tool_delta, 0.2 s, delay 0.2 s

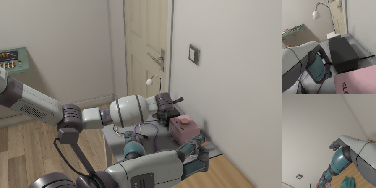R 41 381 452, 21 26 94, 98 -2 -21, 119, tips 21 -14 152, 30 130 154, 6 130 155. L 96 959 1304, 17 98 13, 51 3 -86, 0, tips 22 -45 132, 27 -72 136, 9 -56 79. Base. Camera 994, -1 51 86, 100 1 0

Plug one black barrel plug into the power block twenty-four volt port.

R499502501500500500500t500500500 L506504502502499489500t505478487i506523484m500500500 B500500500
